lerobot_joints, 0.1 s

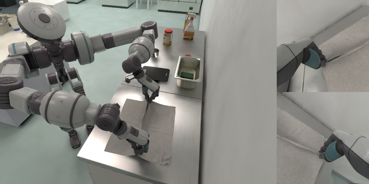R joints 140 6 -107 62 107 -46 5, 918 206 55, -1 0 -100, 65 76 0, 0, tips 22 46 154, 31 62 155, 6 58 153. L joints -15 107 56 125 63 -92 99, 655 428 55, 1 0 -100, -65 -76 0, 0, tips 19 -48 154, 31 -60 154, 4 -59 154. Torso joints 275. Camera 1319 -7 805, -67 36 -66, 47 88 0
{"right_j1.pos": 140.4, "right_j2.pos": 6.0, "right_j3.pos": -107.1, "right_j4.pos": 62.2, "right_j5.pos": 107.2, "right_j6.pos": -46.3, "right_j7.pos": 4.9, "right_grip.pos": 0, "right_thumb_x.pos": 21.8, "right_thumb_y.pos": 46.4, "right_thumb_z.pos": 153.9, "right_index_x.pos": 30.8, "right_index_y.pos": 61.8, "right_index_z.pos": 154.7, "right_middle_x.pos": 5.9, "right_middle_y.pos": 58.4, "right_middle_z.pos": 153.2, "left_j1.pos": -15.3, "left_j2.pos": 106.8, "left_j3.pos": 55.6, "left_j4.pos": 125.2, "left_j5.pos": 63.3, "left_j6.pos": -91.6, "left_j7.pos": 98.9, "left_grip.pos": 0, "left_thumb_x.pos": 18.8, "left_thumb_y.pos": -48.0, "left_thumb_z.pos": 154.2, "left_index_x.pos": 30.8, "left_index_y.pos": -59.8, "left_index_z.pos": 154.1, "left_middle_x.pos": 3.7, "left_middle_y.pos": -58.9, "left_middle_z.pos": 153.6, "t1.pos": 275.2}

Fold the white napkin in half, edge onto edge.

{"right_j1.pos": 141.2, "right_j2.pos": 7.0, "right_j3.pos": -106.8, "right_j4.pos": 63.9, "right_j5.pos": 106.9, "right_j6.pos": -46.6, "right_j7.pos": 5.8, "right_grip.pos": 0, "right_thumb_x.pos": 26.4, "right_thumb_y.pos": 84.8, "right_thumb_z.pos": 136.3, "right_index_x.pos": 27.8, "right_index_y.pos": 37.4, "right_index_z.pos": 142.8, "right_middle_x.pos": 7.0, "right_middle_y.pos": 48.8, "right_middle_z.pos": 147.4, "left_j1.pos": -14.3, "left_j2.pos": 106.8, "left_j3.pos": 56.0, "left_j4.pos": 126.0, "left_j5.pos": 64.2, "left_j6.pos": -92.7, "left_j7.pos": 99.1, "left_grip.pos": 0, "left_thumb_x.pos": 25.8, "left_thumb_y.pos": -87.6, "left_thumb_z.pos": 135.8, "left_index_x.pos": 27.6, "left_index_y.pos": -36.5, "left_index_z.pos": 142.9, "left_middle_x.pos": 6.9, "left_middle_y.pos": -48.8, "left_middle_z.pos": 147.9, "t1.pos": 275.2}
